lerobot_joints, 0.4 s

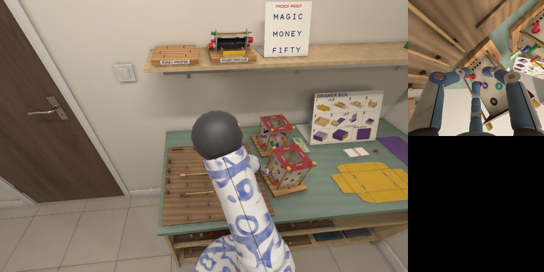R joints -35 39 -34 121 -49 28 115, 491 -121 892, 18 -65 -74, 39 -65 66, 27, tips 0 -21 146, 19 11 147, -18 10 146. Torso joints 533. Base. Head -2 43. Camera 23 149 1563, 73 -2 -68, -3 -100 0
{"j1.pos": -35.1, "j2.pos": 38.7, "j3.pos": -34.5, "j4.pos": 121.0, "j5.pos": -48.9, "j6.pos": 28.4, "j7.pos": 115.1, "grip.pos": 19, "thumb_x.pos": 0.0, "thumb_y.pos": -21.2, "thumb_z.pos": 146.4, "index_x.pos": 19.1, "index_y.pos": 11.0, "index_z.pos": 146.6, "middle_x.pos": -17.8, "middle_y.pos": 10.4, "middle_z.pos": 146.2, "t1.pos": 533.0, "forward.pos": 0.0, "left.pos": 0.0, "turn_left.pos": 0.0, "pan.pos": -1.6, "tilt.pos": 43.2}

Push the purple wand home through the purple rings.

{"j1.pos": -34.1, "j2.pos": 40.1, "j3.pos": -35.4, "j4.pos": 120.2, "j5.pos": -49.7, "j6.pos": 27.7, "j7.pos": 114.9, "grip.pos": 19, "thumb_x.pos": 0.0, "thumb_y.pos": -21.3, "thumb_z.pos": 146.3, "index_x.pos": 19.2, "index_y.pos": 11.2, "index_z.pos": 146.3, "middle_x.pos": -18.2, "middle_y.pos": 10.6, "middle_z.pos": 146.5, "t1.pos": 533.1, "forward.pos": 0.0, "left.pos": 0.0, "turn_left.pos": 0.0, "pan.pos": -1.7, "tilt.pos": 43.1}
